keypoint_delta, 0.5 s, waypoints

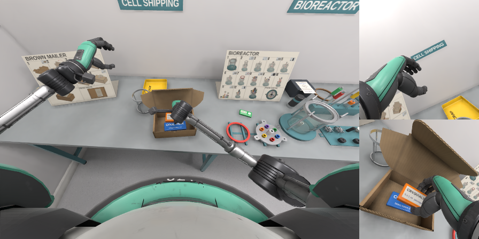R -20 508 365, -6 100 7, 0 -7 100, 50, tips 15 11 124, 21 76 125, 5 77 125, -13 77 121, -27 73 109. L -288 269 498, 32 59 74, -6 79 -61, 50, tips 15 -15 124, 21 -79 125, 4 -80 125, -12 -80 121, -28 -82 109. Base. Head 0 54. Camera 625, 0 83 56, 100 0 0

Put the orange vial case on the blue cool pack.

R499556500501500515500502486t500515498i499493499m500495499r500498500l500500500 L499500500501497503500504498t500500500i500500500r500500500l500500500
